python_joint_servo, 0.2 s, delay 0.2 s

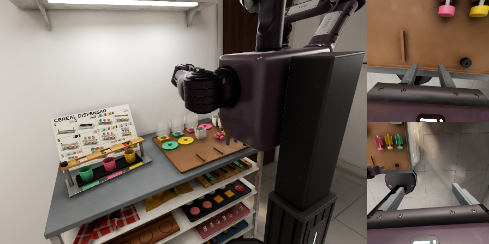R joints 7 144 -8 102 -78 53 97, 361 -472 1209, 0 0 -100, 7 -100 0, 110. L joints 93 -14 -112 84 -68 5 9, 354 -134 861, 0 1 -100, 0 -100 -1, 46. Torso joints 743. Base. Camera -354 491 1355, 84 -40 -36, -46 -89 -8
right.servo_j([0.124, 2.513, -0.134, 1.783, -1.356, 0.916, 1.693])
right.gripper.move(0.110)
left.servo_j([1.619, -0.245, -1.949, 1.473, -1.190, 0.082, 0.151])
left.gripper.move(0.046)
torso.move(0.743)
base.move(0.000, 0.000, 0.000)

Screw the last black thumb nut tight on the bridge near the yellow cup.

right.servo_j([0.127, 2.517, -0.123, 1.792, -1.359, 0.918, 1.705])
left.servo_j([1.621, -0.231, -1.948, 1.488, -1.187, 0.077, 0.152])
base.move(0.000, -0.081, 0.000)
